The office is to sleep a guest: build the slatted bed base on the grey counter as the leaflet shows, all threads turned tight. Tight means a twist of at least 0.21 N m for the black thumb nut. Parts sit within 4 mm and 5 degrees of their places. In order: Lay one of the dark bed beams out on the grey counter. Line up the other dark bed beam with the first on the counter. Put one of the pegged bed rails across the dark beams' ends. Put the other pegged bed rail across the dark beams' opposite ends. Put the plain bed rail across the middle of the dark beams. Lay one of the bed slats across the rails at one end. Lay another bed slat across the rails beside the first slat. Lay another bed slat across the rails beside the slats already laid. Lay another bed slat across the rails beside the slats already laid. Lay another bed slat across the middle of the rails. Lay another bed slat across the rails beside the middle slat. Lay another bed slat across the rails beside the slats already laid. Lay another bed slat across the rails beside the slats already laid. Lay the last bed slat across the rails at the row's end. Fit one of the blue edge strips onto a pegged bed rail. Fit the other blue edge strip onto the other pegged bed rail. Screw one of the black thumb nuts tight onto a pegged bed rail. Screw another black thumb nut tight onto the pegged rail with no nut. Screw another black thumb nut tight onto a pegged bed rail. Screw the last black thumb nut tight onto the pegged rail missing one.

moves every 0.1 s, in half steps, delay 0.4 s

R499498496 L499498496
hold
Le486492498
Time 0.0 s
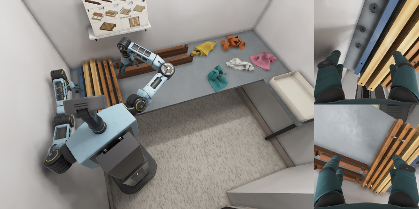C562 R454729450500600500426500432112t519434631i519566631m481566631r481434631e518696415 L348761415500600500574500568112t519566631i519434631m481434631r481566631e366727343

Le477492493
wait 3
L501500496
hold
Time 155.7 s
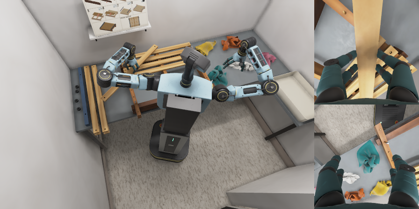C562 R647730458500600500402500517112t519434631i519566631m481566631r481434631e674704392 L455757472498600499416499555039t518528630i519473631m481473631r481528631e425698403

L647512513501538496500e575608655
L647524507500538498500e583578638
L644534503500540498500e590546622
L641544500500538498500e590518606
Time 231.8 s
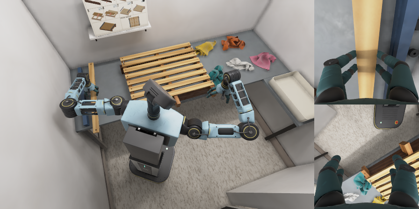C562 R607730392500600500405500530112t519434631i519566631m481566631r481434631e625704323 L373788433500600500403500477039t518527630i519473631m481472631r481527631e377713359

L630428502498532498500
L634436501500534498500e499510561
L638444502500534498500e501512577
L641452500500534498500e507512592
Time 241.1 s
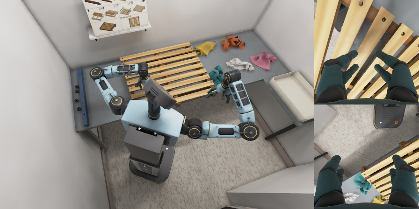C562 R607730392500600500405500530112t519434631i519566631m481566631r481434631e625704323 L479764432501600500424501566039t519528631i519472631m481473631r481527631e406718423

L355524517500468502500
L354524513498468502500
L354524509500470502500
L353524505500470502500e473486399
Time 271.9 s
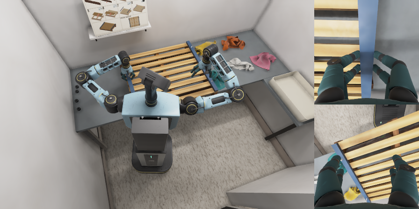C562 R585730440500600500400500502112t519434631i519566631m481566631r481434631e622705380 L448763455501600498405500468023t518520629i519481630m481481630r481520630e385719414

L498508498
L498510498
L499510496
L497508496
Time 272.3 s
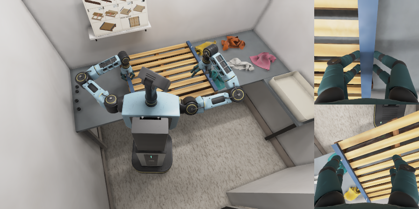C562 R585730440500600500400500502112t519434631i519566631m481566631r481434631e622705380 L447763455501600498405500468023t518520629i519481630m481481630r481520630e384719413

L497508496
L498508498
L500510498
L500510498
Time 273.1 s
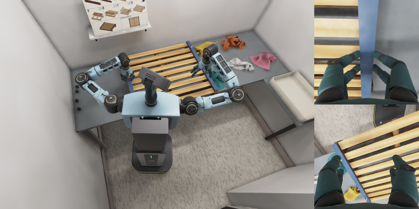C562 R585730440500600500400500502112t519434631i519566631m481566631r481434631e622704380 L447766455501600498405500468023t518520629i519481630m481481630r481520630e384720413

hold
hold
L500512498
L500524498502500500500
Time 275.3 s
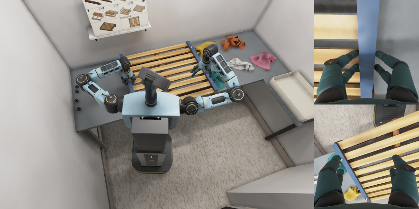C562 R585730440500600500400500502112t519434631i519566631m481566631r481434631e622704380 L447775455501600500405501468038t518527631i519473631m481473631r481527631e384723412

L498480498
L500480498
L500484498
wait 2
Lt500495500i500505500m500505500r500495500
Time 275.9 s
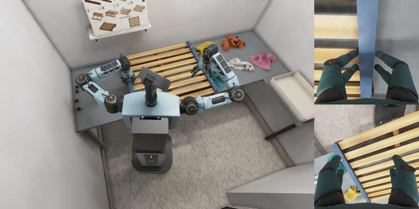C562 R585730440500600500400500502112t519434631i519566631m481566631r481434631e622704380 L447774455501600500405500468038t518527631i519473631m481473631r481527631e384723412

Lm500510500
Lt500495500i500505500m500504500
Lt500495500i500505500m500504500r500495500
Lt500499500i500505500m500499500
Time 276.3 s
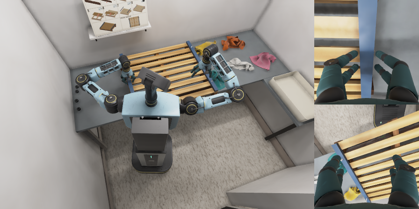C562 R585730440500600500400500502112t519434631i519566631m481566631r481434631e622704380 L447772455501600500405501468038t518527631i519473631m481473631r481527631e384722412

Lt500501500i500501500r500498500
Lt500489496i500517494m500517494r500485495
Lt500478491i500531485m500532486r500470486
Lt500473487i500539477m500539478r500461478
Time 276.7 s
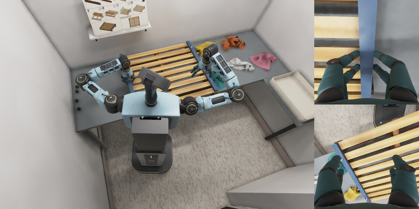C562 R585730440500600500400500502112t519434631i519566631m481566631r481434631e622704380 L447772455501600500405501468028t518522631i519478631m481478631r481522631e384722412

Li500537478m500537479r500463479
Lt500476489i500537479
Lm500536480r500465480
Li500536479
hold
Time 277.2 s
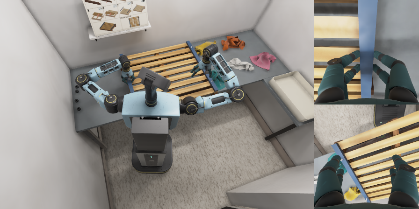C562 R585730440500600500400500502112t519434631i519566631m481566631r481434631e622704380 L447772455501600499405500468024t518520630i519480631m481480631r481520631e384722412

hold
L500486498498500500500
L500474498496500499500
L498464498493500497500
L498462498493500497500
L498462500493500497500e505482507
L500462500494500499500
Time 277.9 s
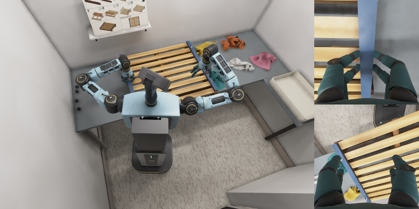C562 R585730440500600500400500502112t519434631i519566631m481566631r481434631e622705380 L447771455501600499405500468023t518520630i519480631m481480631r481519631e384722412

L500474500
hold
hold
hold
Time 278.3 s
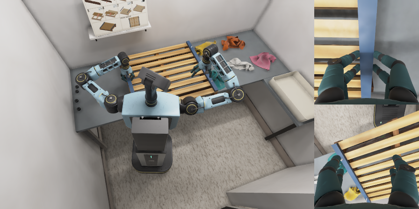C562 R585730440500600500400500502112t519434631i519566631m481566631r481434631e622705380 L447765455502600495405501468023t518520630i519480631m481480631r481519631e384720413

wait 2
L500500500
Lt500477490i500536480
hold
L500504498
L499510496
L499516496
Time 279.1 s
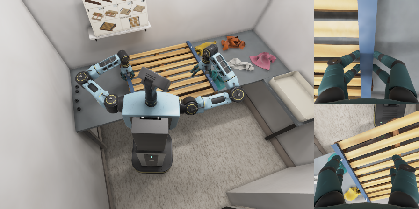C562 R585730440500600500400500502112t519434631i519566631m481566631r481434631e622705380 L447763455502600494405500468023t518520630i519480631m481480631r481519631e385719414

L498518498
L498518498
L498518498
L500516498
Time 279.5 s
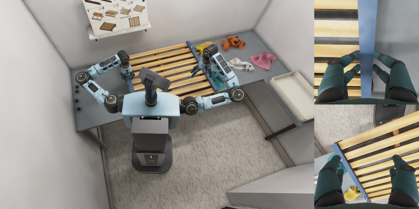C562 R585730440500600500400500502112t519434631i519566631m481566631r481434631e622705380 L447764455502600494405500468023t518520630i519480631m481480631r481519631e385719414

L500516498
hold
hold
hold
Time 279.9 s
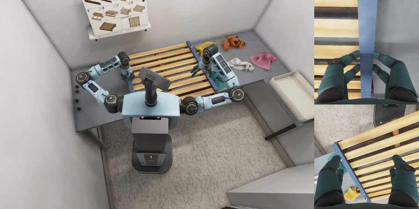C562 R585730440500600500400500502112t519434631i519566631m481566631r481434631e622705380 L447767455502600494405500468023t518520630i519480631m481480631r481519631e385720413

hold
L497510496
L497522496504500499500
L499530496
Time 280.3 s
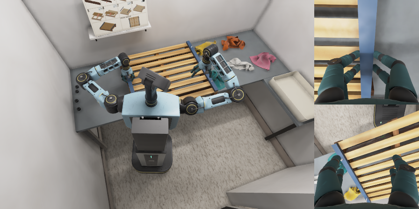C562 R585730440500600500400500502112t519434631i519566631m481566631r481434631e622705380 L447769455502600494405500468023t518520630i519480631m481480631r481519631e385721413

L499532496506500499500t500483494i500528487m500528487r500473487
L499522496t500494498i500510497m500510497r500490497
Lt500501500i500499500m500499500r500501500
Lt500503500i500497500m500497500r500503500
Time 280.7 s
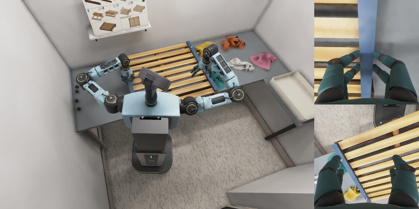C562 R585730440500600500400500502112t519434631i519566631m481566631r481434631e622705380 L447771455502600495405500468023t518520630i519480631m481480631r481519631e384722413

Lt500504500i500495500m500495500r500505500
Lt500506500i500494500m500495500r500506500
hold
Lt500502501
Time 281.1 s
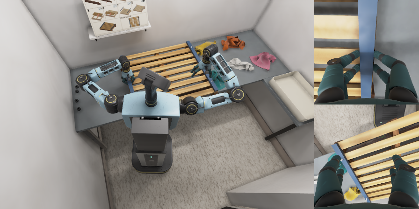C562 R585730440500600500400500502112t519434631i519566631m481566631r481434631e622705380 L447775455503600497405501468027t518522630i519478631m481478631r481521631e384723412

Li500499500r500501500
hold
hold
hold
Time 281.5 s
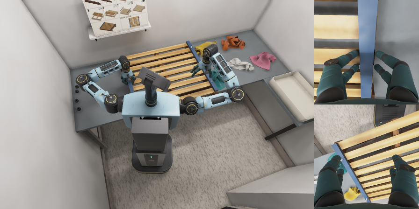C562 R585730440500600500400500502112t519434631i519566631m481566631r481434631e622705380 L447775455503600497405501468039t518528631i519473631m481473631r481527631e384723412

L500476498
L498452498
L487436496500494502500
L473436494501486504500
L444450488499474506500
L417468482499462508500t500495500i500505500m500505500r500495500
L394492477499454508500
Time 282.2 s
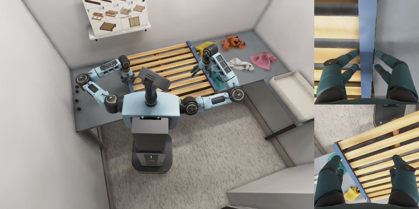C562 R585730440500600500400500502112t519434631i519566631m481566631r481434631e622705380 L447772455503600496405501468039t518527631i519472631m481473631r481527631e384722412

L381512477501450506500i500505500
L375526476501450506500t500495498i500508498m500507498r500493498
L371536476501450506500t500499500i500501500m500501500r500499500
L369544476501448506500
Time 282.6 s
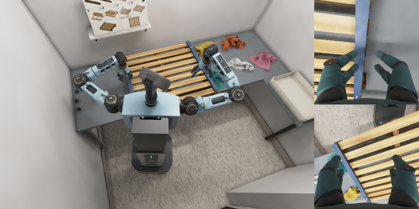C562 R585730440500600500400500502112t519434631i519566631m481566631r481434631e622705380 L440763454500600497410499457037t518526631i519473631m481474631r481527631e381719408

L370548478501448506500t500502501
L368552481501448508500
L366554483501450508500
L364556485503450508500
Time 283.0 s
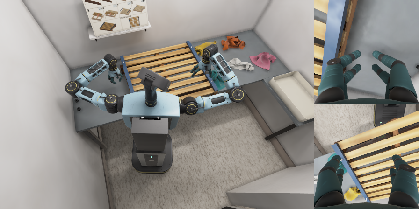C562 R585730440500600500400500502112t519434631i519566631m481566631r481434631e622705380 L420766450498600497425497434024t518520630i519480630m481480630r481520630e373719393

L363556485503450508500
L362556484503450508500
L363554477503450508500
L366548469505448507500
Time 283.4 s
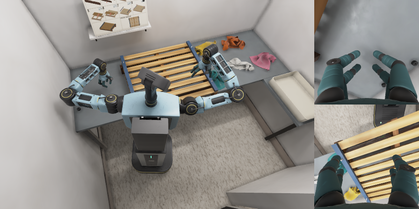C562 R585730440500600500400500502112t519434631i519566631m481566631r481434631e622705380 L402774448497600496445495417028t518522631i519478631m481478631r481522631e369718380

L369542460505448507500
Re500500502 L372536450505448507500e501496464
L374532441505450507500
L378526437505450507500
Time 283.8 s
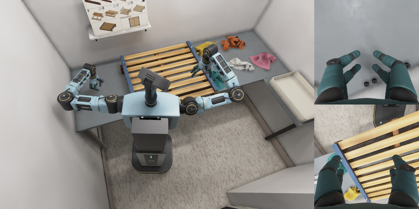C562 R585730440500600500400500502112t519434631i519566631m481566631r481434631e622705380 L377784445494600496474494404028t518522631i519478631m481478631r481522631e368716372

L385522434505452507500
L402516437505458507500
L422514449503468506500
L453514466503480504500
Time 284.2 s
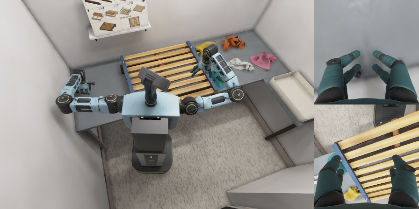C562 R584730440500600500400500502112t519434631i519566631m481566631r481434631e622705380 L356791438492600496503497400028t518522631i519478631m481478631r481522631e369715366

L477516483
L493514493500496502500
L499510496
L500506498
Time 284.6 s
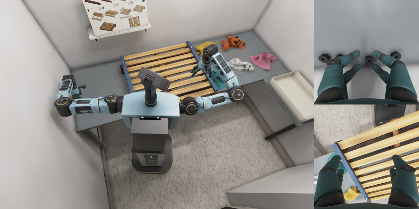C562 R584730440500600500400500502112t519434631i519566631m481566631r481434631e622705380 L339794428490599496527499404028t518522631i519478631m481478631r481522631e369714362

hold
hold
L502498500
hold
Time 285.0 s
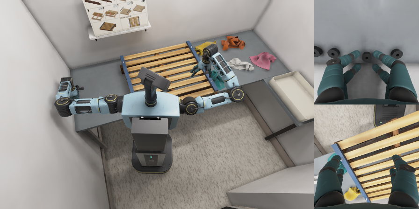C562 R584730440500600500400500502112t519434631i519566631m481566631r481434631e622705380 L336797426489599496531500405028t518522631i519478631m481478631r481522631e369714362

hold
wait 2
L504498499
hold
hold
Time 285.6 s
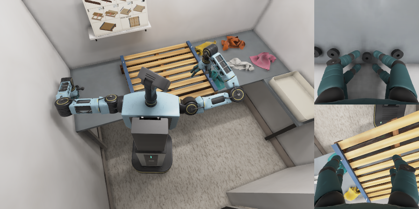C562 R584730440500600500400500502112t519434631i519566631m481566631r481434631e622705380 L335797426489599496531500405028t518522631i519478631m481478631r481522631e369714362

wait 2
L493510493
L486524490
L484538490
L489542494
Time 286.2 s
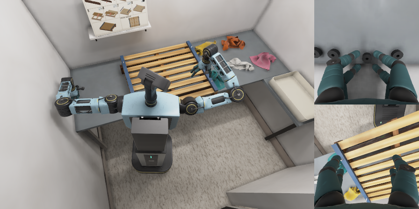C562 R584730440500600500400500502112t519434631i519566631m481566631r481434631e622705380 L336797426489599496531500405028t518522631i519478631m481478631r481522631e369714362

L493532495
L497518496
hold
Lt500495500i500505500m500504500r500496500
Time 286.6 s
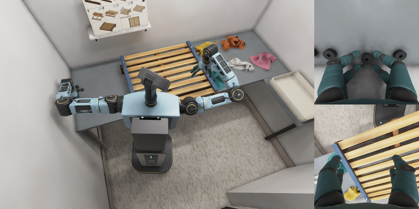C562 R584730440500600500400500502112t519434631i519566631m481566631r481434631e622705380 L334801425489599496531500405028t518522631i519478631m481478631r481522631e369715363

hold
Lt500494500i500505500m500504500r500496500
Lt500494500i500505500m500504500r500496500
Lt500494500i500505500m500504500r500496500
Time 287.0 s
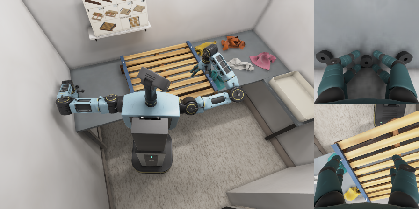C562 R584730440500600500400500502112t519434631i519566631m481566631r481434631e622705380 L333804425489599496531500405028t518522631i519478631m481478631r481522631e369715365

Lt500494500i500505500m500504500r500496500
Li500505500m500504500r500496500
Li500504500m500504500r500496500
Lm500504500r500496500
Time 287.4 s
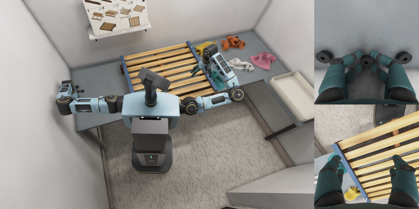C562 R584730440500600500400500502112t519434631i519566631m481566631r481434631e622705380 L333804424489599496531500405016t518516631i519483631m481483631r481518631e369715365

Lt500496498i500505498m500505498r500496498
Lt500490496i500513494m500513494r500487494
Lt500487494i500518491m500518491r500482491
Lt500491495i500513493m500515493r500486493
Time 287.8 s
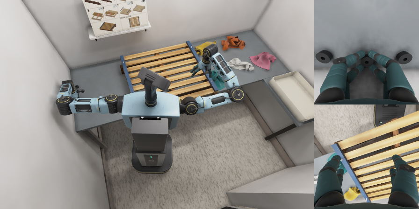C562 R584730440500600500400500502112t519434631i519566631m481566631r481434631e622705380 L333804425489599496531500405005t518510631i519489631m481487631r481513631e369715365

Lt500493496i500512494m500511495r500490495
Lt500495498i500510496m500508497r500492497
Li500509496
hold
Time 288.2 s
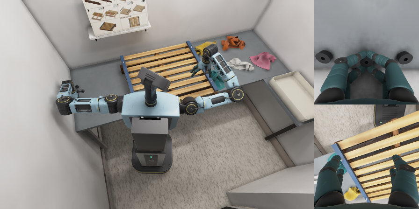C562 R584730440500600500400500502112t519434631i519566631m481566631r481434631e622705380 L333805425489599496531500405000t519506630i519494629m481492629r481507628e369715365

Lr500493497
Lt500495498i500508496m500507497r500494497
L507492507502494500500t500497498i500506497m500505498r500495498
L519480521502486500500t500497499i500505498m500504499r500496499
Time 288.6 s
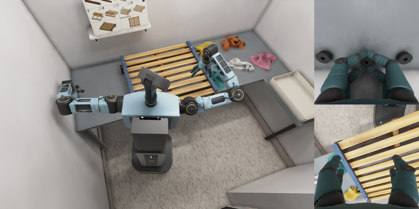C562 R584730440500600500400500502112t519434631i519566631m481566631r481434631e622705380 L333805425489599496531500405000t519506630i519494630m481492629r481508629e369715365

L534466542504474499500
L549452558504464499500m500505498r500495498
L558442568506456499500
L567438573506452499500t499498499i500504498m500503498r500497498
L571438575506448499500i500503499m500502499r500498499
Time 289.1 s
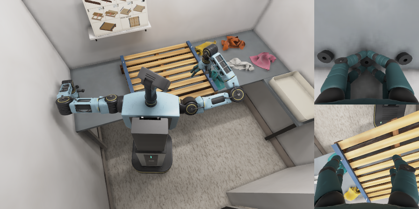C562 R584730440500600500400500502112t519434631i519566631m481566631r481434631e622705380 L334804426489599496534500406000t519507630i519494630m481492629r481508629e369715365

L573440574506448499500t500499499
L575442574506448499500
L581444571506450499500t500498499i500504498m500503499r500497499
L585446569506450499500t499496499i500506497m500505498r500495498
